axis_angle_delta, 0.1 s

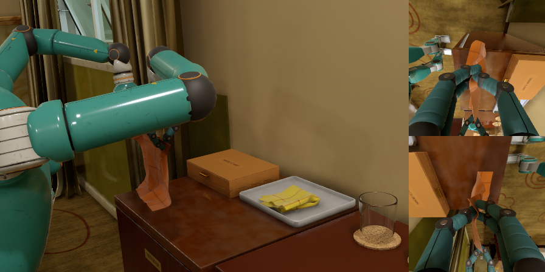R 474 55 183, 3 26 -97, -100 -2 -3, 0, tips 0 -6 145, 12 5 147, -12 1 145. L 473 247 181, 3 -17 -99, 100 2 3, 0, tips 0 -2 143, 12 0 144, -12 -3 147. Base. Camera -34 -1065 520, 48 84 -26, 86 -51 -7

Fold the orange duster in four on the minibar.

right position: 1.7 0.0 -1.6; rotation: 0.00 -0.99 -0.15 1.6; thumb: 0.0 3.0 -2.1; index: 0.0 -2.6 -1.5; middle: 0.0 -2.1 -1.3
left position: 1.6 0.1 -1.6; rotation: -0.02 -0.99 0.12 1.6; thumb: 0.0 -2.5 -1.8; index: 0.0 1.9 -1.2; middle: 0.0 2.4 -1.5
base: 0.0 0.0 0.0
